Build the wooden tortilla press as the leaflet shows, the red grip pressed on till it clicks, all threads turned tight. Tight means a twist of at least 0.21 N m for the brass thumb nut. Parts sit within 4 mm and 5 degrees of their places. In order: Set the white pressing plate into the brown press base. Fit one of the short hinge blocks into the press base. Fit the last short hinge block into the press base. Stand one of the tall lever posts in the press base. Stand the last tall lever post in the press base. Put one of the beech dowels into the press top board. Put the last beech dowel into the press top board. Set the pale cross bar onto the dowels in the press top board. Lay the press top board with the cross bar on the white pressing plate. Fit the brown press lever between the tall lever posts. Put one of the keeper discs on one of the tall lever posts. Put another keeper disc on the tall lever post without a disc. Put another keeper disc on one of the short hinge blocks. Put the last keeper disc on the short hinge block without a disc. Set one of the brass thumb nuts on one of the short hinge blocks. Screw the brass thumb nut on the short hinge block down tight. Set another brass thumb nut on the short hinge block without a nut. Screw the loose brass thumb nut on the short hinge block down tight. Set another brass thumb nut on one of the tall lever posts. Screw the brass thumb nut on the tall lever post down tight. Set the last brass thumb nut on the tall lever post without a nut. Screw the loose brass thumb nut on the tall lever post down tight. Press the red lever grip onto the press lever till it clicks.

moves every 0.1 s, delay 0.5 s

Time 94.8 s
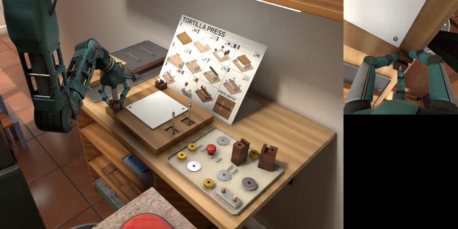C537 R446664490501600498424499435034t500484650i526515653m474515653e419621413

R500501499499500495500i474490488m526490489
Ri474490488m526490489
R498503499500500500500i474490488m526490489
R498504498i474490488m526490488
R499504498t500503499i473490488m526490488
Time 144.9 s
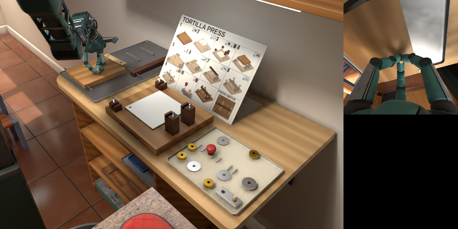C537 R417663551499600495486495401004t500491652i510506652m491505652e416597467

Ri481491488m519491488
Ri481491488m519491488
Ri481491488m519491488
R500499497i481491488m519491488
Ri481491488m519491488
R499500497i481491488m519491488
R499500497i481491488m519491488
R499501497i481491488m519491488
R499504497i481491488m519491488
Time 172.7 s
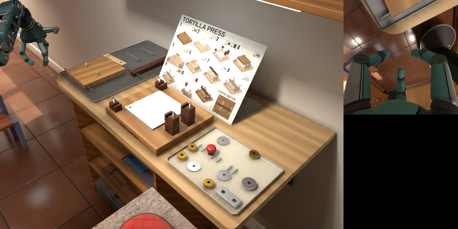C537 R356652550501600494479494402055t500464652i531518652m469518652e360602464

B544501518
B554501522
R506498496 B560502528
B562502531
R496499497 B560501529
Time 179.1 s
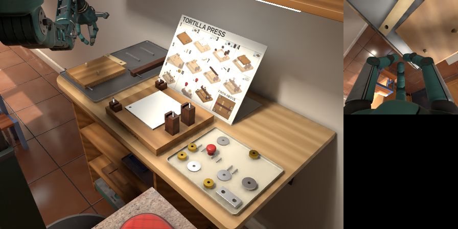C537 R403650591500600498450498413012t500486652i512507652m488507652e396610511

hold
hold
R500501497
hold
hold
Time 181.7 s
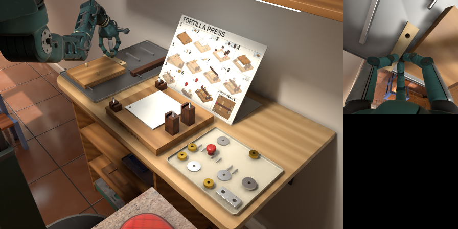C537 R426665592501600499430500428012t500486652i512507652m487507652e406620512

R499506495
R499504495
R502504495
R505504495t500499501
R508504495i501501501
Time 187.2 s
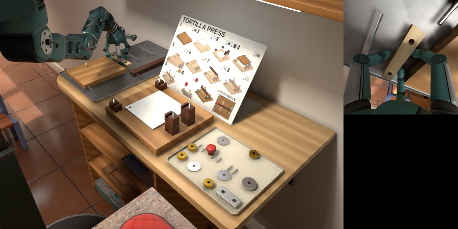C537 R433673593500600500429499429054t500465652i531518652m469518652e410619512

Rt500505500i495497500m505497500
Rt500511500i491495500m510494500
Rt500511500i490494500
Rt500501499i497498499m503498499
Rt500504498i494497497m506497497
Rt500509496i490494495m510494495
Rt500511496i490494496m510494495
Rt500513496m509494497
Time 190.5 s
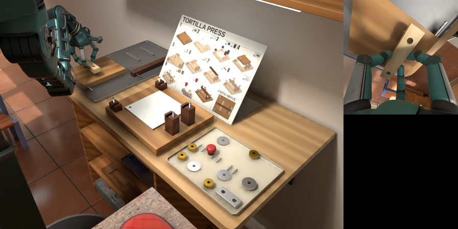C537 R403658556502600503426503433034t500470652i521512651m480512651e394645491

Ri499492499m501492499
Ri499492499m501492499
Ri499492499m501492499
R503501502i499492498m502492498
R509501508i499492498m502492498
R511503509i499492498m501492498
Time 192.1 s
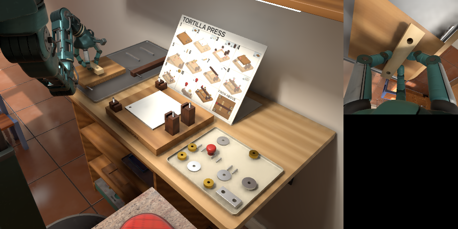C537 R407662558502600501426502433034t500470652i520512650m480512651e395645492

R499511498i499492498m501492498
Ri499492498m501492498
R499501499i499492498m501492498
Ri499492498m501492498
Ri498494499m502494499
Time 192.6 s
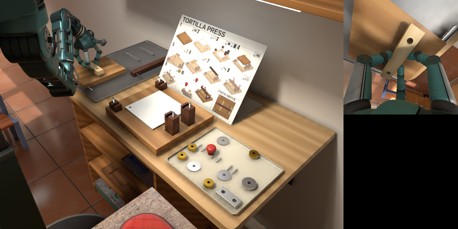C537 R407663558501600502426502433034t500470652i520512651m480511651e395646491

Rt500506498i500496499m501496499
Rt500499500i500500501m500500501
Ri501500500m499501500
Rt500499500i502501500m498501500
Rt500499500i502501500m498501500
Rt500497500i504502500m497502500
Rt500491500i512507501m488507501
Rt500486500i516509501m484510501
Rt500484500i518510501m481511501
Rt500483500i517510501m482510501
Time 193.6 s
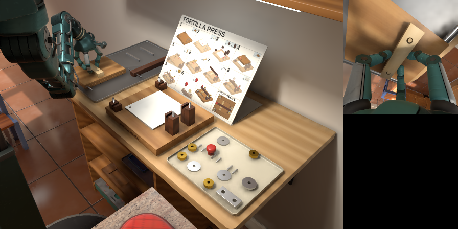C537 R407665558501600502426502433038t500468653i522512651m479512651e395647490

Rt500483499i517510500m483510500
Rt500482500i517510500m483510500
Rt500484500i517510500m484509500
Rt500485501i516509500m484509500
Rt500484499i516509499m484509499
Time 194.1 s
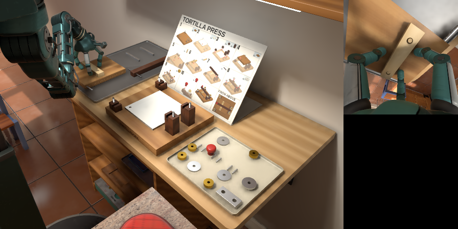C537 R407665558501600502426502433076t500451653i539523652m461523652e396647490

Rt500483496i515509496m484509496
Rt500487496i511506496
hold
Rt500496499
Rt500499500
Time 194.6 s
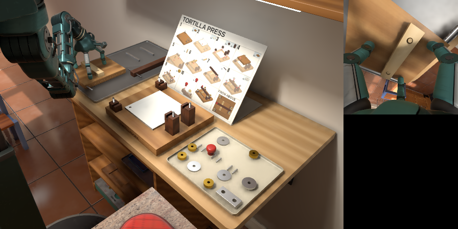C537 R407665558501600502426502433133t500425653i565537653m436537653e396647490

Rt500501500
hold
hold
hold
hold
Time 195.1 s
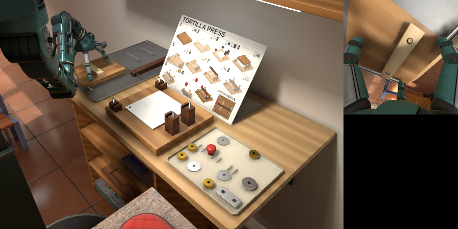C537 R407665558501600502426502433148t500408649i578545649m423545649e396647490

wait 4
R499499499
R499497499
R499492499e506488507
R499487498e506481506
R499482498e506475505
R499478498e506473506
R499473499e506471509
R499474499e506471509
R499476499e507472508
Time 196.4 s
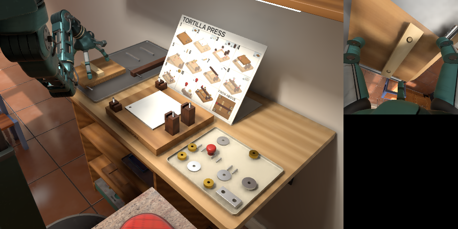C537 R407662559501600502426502433148t500410649i578545649m423545649e395646490

R499478498e507473507
R499478499e507473507
R499479499e507473507
R499479499e507473507
R499480498e507474506
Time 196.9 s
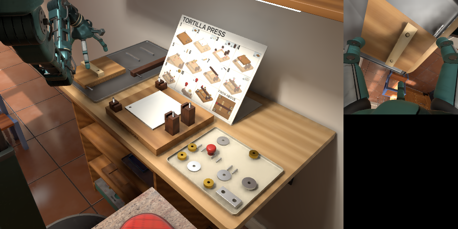C537 R407650558501600502426502433148t500410649i578545649m422545649e395634491

R499479498e507473507
R499480498e507473506
R499477499e507472507
R499477499e507472508
R499478499e507472508
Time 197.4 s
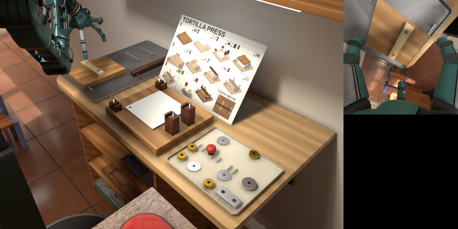C537 R407638559501600502426502433148t500410649i578545649m422545649e395623491

R499480498e507473507
R499479498e507473507
R499479498e507473507
R499479499e507472507
R499479499e507472507
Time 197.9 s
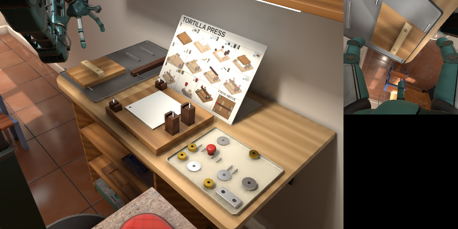C537 R407627558501600502426502433148t500410649i578545649m422545649e395611491

R499480499e507473507
R499484498e508475506
R499490498e508480505
R499495498
hold
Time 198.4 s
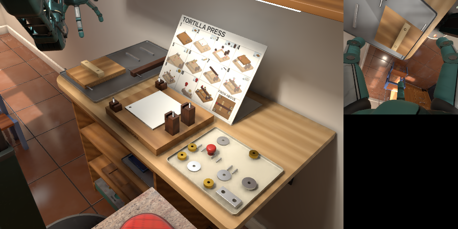C537 R407616558501600502426502433148t500410649i578545649m422545649e395600490

hold
hold
hold
R490506501502508507500
R481514503505516515500
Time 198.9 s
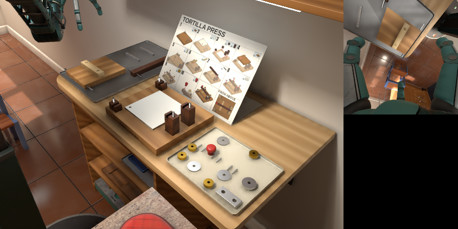C537 R407610558501600502426502433148t500410649i578545649m422545649e395592489

R474520505507525522500
R470521506507532526500
R471520507506536527500
R476519507505538526500
R482518507503540525500
R488517506501541524500
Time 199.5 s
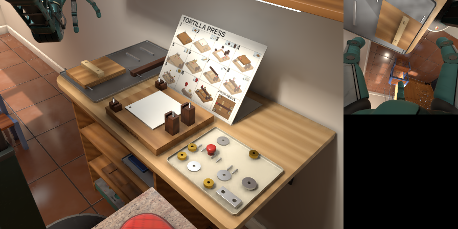C537 R403612559492600505419497441148t500410649i578545649m422545649e396593489

R494517504499542522500
R499518504498543520500
R504521507495544517500
R508524511493545516500
R512526512491546514500
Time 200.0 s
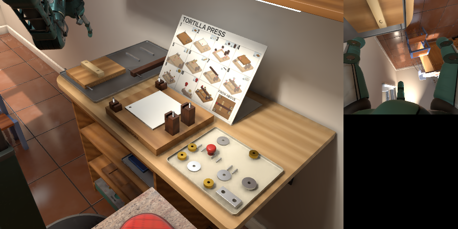C537 R390622564460586532409459497148t500410649i578545649m422545649e398597484

R516528508489546512500
R517529501487546510500
R518530494486546508500
R517530486484546506500
R516528480483545505500
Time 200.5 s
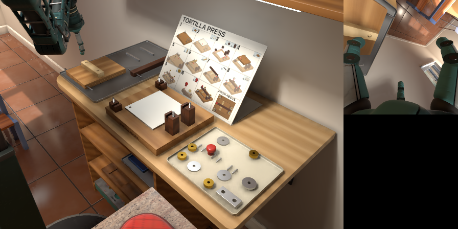C537 R390632569468575557451435558148t500410649i578545649m422545649e399599480

R513525475482541503500
R510520475483535502500
R506514478487525501500
R503509484492517500500
R501504490495510500500
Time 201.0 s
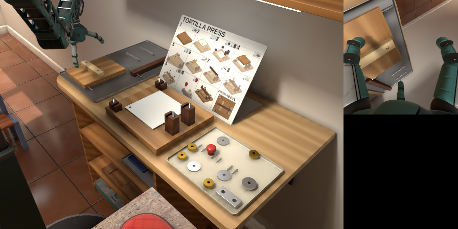C537 R400648569502586551524450583148t500410649i578545649m422545649e401596485

R500502493497505500500
hold
hold
hold
R498508497501501500500
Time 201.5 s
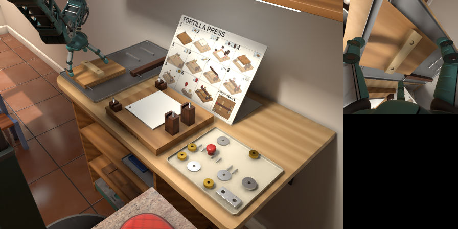C537 R405658558520596521568471567148t500410649i578545649m422545649e402594488

R498516497
R499516497
R500510499
R502505500
R504501501
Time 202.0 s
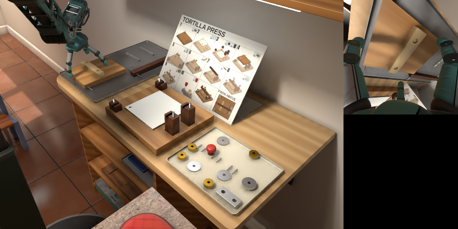C537 R406659557520596517571473565148t500410649i578545649m422545649e402593489

R505499502
R504499502
R504499501
R505499501
R505499501t500504502
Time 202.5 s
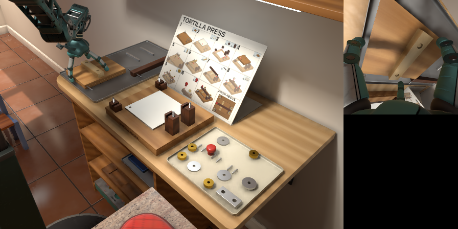C537 R406665557521596518572473564148t500410649i578545649m422545649e403592490

R504500500
R500502497t500505502
R497504495t500505502
R496503494t500505502
hold
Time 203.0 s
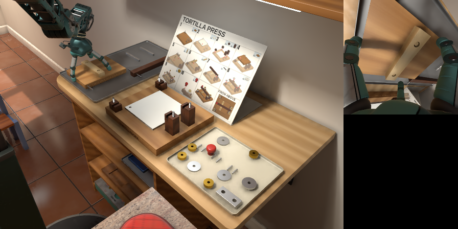C537 R409665559520596518572473564148t500407648i578545649m422545649e404590493

hold
hold
Rt500499500i497498502m503498502
hold
Ri497498502
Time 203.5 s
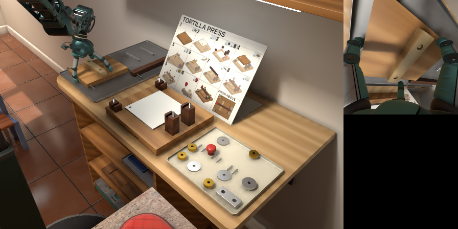C537 R409667560520596518572473564148t500410649i578545649m422545649e404589494

Ri497498502m503499502
Ri497498502
Ri497498501m503498501
Ri496498501m503498501
Ri495497500m505497500
Rm505497500
Ri496498500
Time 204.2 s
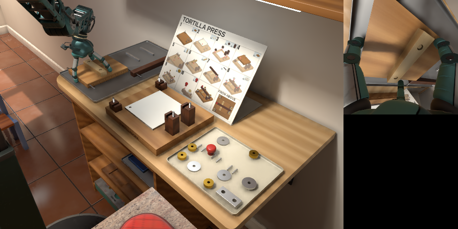C537 R409667560521596518572473564148t500410649i574543652m426543651e404589494

Ri496498500m504498500
Ri496498500m504497500
Ri496498500m504498500
Ri496498500m504498500
Ri496498500m504498500
Ri496498500m504498500
Ri496498500m504497500
Ri496498500m504497500
Ri496498500m504497500
Ri496498500m505497500
Ri496498500m505497500
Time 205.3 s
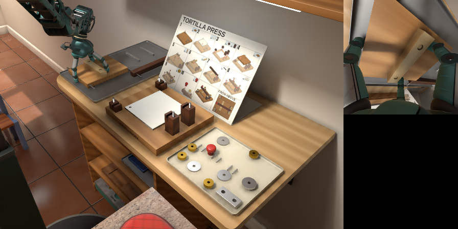C537 R409667560521596518572473564137t500410649i560535653m439535652e404589494

Ri496498500m505497500
Ri496498500m505497500
Ri496497500m505497500
Ri496497500m505497500
Ri496497500m505497500
Ri496497500
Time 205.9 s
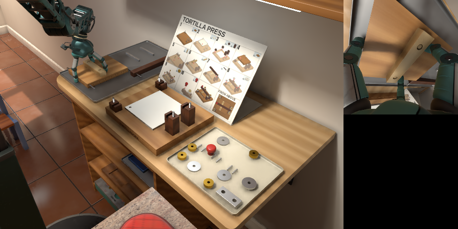C537 R409667560521596518572473564127t500410649i555532652m446531652e404589494

Ri496497500m505497500
Ri496497500
Ri496497500m505497500
Rt500501500
Ri496497500
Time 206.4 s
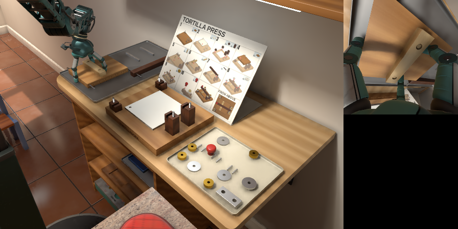C537 R409667560521596518572473564120t500409649i550529652m450529652e404589494

Rm505497500
Ri496498500
R498498495500500501500i496498500
Ri496498500
Ri496498500m504497500
Ri496498500
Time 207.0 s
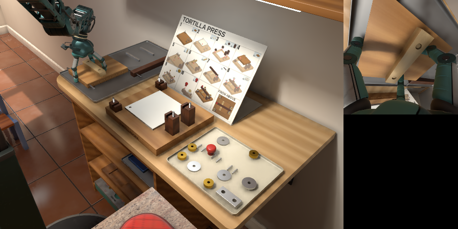C537 R409667560521596518572473564117t500408648i547527653m453527652e404589494

hold
Ri500500499m504497500
Ri501500500
hold
Rt500513505i493496500m506496500
Rt500535507i478487496m521488496
Rt500547505i464479489m535480489
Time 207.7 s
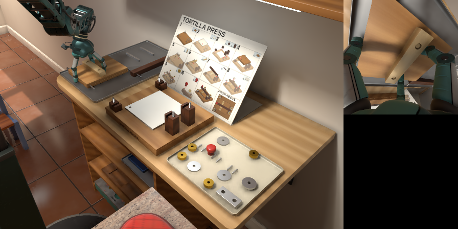C537 R409667560520596518572473564115t500408648i545526653m454526652e404589494

Rt500550504i461477485m540477485
Rm538478486
Ri466480486
Rt500551506i468481487
hold
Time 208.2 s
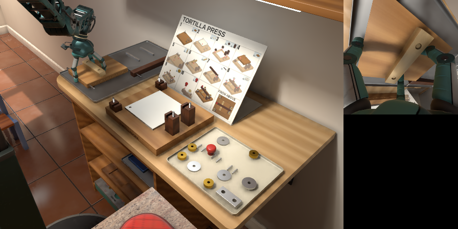C537 R409667560520596518572474564112t500411649i544526653m455526653e404589494

hold
hold
hold
hold
hold
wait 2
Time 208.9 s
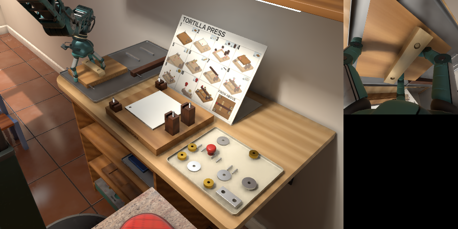C537 R409667560520596518572473564103t500409646i538522652m462522652e404589494

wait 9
R498497495
hold
hold
Rm532481487
hold
hold
R499494495
R499490495
R499487496
R499485497
R499485497
R499486496
R498490496
hold
hold
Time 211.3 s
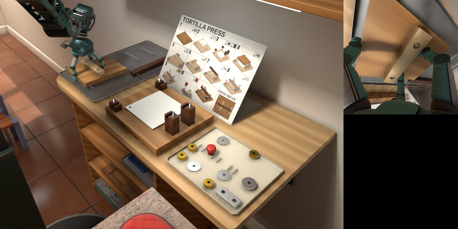C537 R409665560520596518572474564101t500408646i536521652m464521652e404590493

hold
R499496497
hold
hold
hold
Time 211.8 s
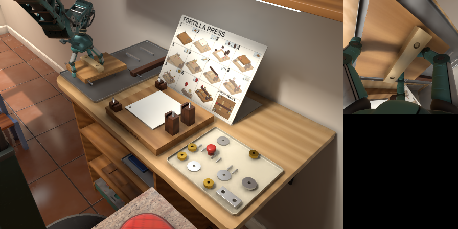C537 R409661560519597517572474564100t500408646i536521652m464521652e404590492

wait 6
R503494492501504499500
R507492487502509499500
R511490483502513499500
R513489482502514499500
R514488481503515499500
R514488480502515499500
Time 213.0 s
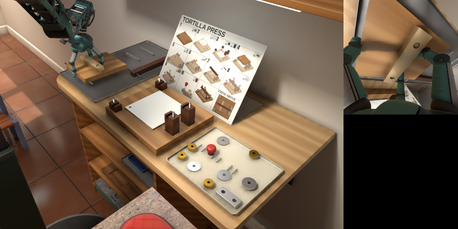C537 R409661560519597517573474564100t500408646i536521652m464521652e404590492

R514489481502516498500
R513489483502516498500
R513491483502515499500
R513491483502515500500
R513492483501515500500
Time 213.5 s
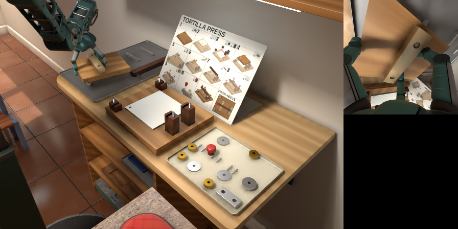C537 R416656552524596515585471544100t500408646i536521652m464521652e406597483

R513493484501516499500
R513494486501516499500
R512495486501515499500
R512495486501515500500
R512495485501516500500
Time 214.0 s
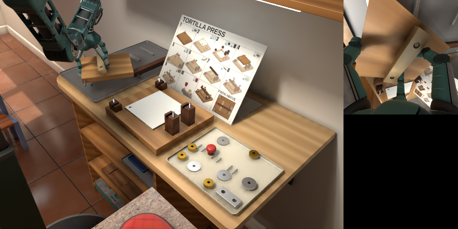C537 R424652544528595511594470518100t500408646i536521652m464521652e409602474

R513495485501516500500
R514495485501515499500
R515496483501515499500
R516496482501515499500
R517497481501516500500
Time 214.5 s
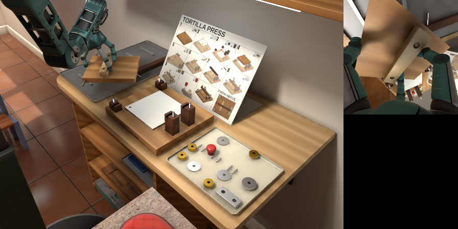C537 R431650537530595503595470490100t500408646i536521652m464521652e410604469

R519497479500516500500
R521497477500515500500
R524498475500515499500
R526499474500515499500
R527499473499515500500
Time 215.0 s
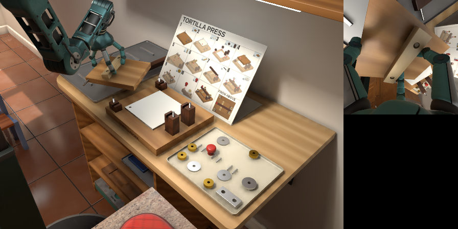C537 R440649529530595496589471464100t500408646i536521652m464521652e412606463

R527499471498513500500
R528498470498511500500
R528499470498509501500
R528499471498508501500
R527500471498505501500
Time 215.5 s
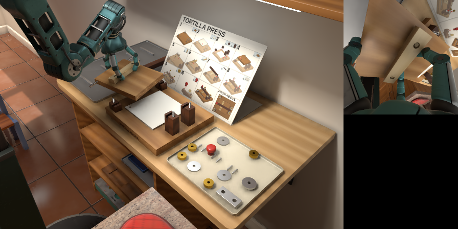C537 R453649518527596489575472441100t500408646i536521652m464521652e414608457

R525500472498504501500
R520500478
R513499484498501500500
R506499490
R502498494
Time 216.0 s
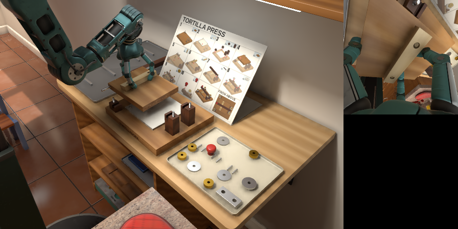C537 R468649503521596481564472429100t500408646i536521652m464521652e418608453

R500498497
hold
hold
hold
hold
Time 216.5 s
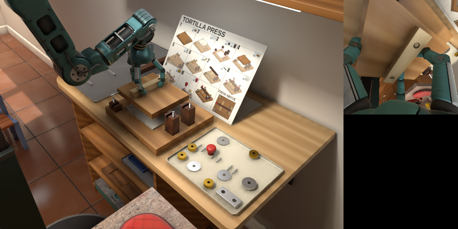C537 R476650494519596479563471428100t500408646i536521652m464521652e422607451

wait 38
R501506495
R503514492499501499500
R501517492
R499515496
R498512498
R498508498
